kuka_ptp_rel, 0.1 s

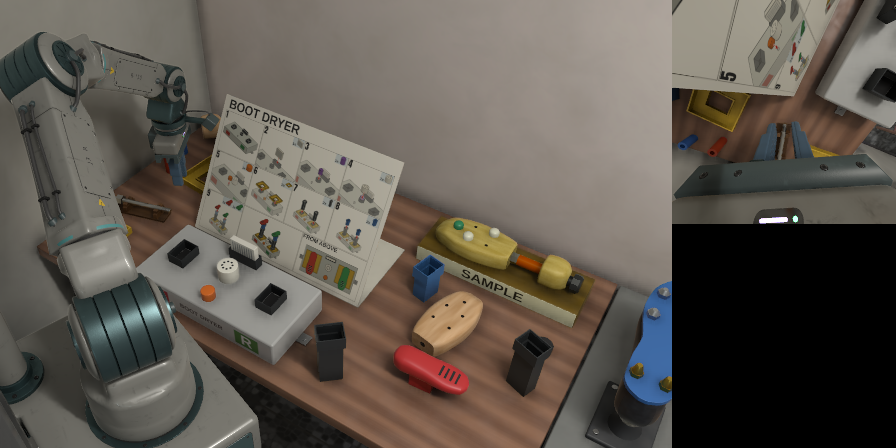R joints -80 57 -39 84 40 54 73, 385 492 127, -1 -1 -100, -68 -73 1, 21. Torso joints 603. Base. Camera -86 -606 1059, 46 57 -68, 78 -63 1

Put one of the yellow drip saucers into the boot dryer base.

PTP_REL {A1 1.49, A2 2.91, A3 -0.61, A4 -6.12, A5 0.38, A6 3.16, A7 5.61}
